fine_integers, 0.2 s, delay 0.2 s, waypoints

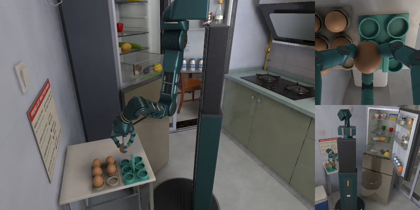R 296 280 949, 8 -2 -100, -99 13 -8, 35, tips 0 -25 152, 22 13 152, -23 13 152. Base. Camera 16 1031 1529, 14 -90 -42, -99 -14 -2
29617,28043,94933,-20431,23260,-1089,3501,0,-2529,15216,2183,1260,15191,-2332,1346,15207,0,0,0

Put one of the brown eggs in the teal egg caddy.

25093,24365,90933,-21212,22812,-942,2109,0,-1416,14789,845,467,14592,-899,456,14562,-12,1,-10
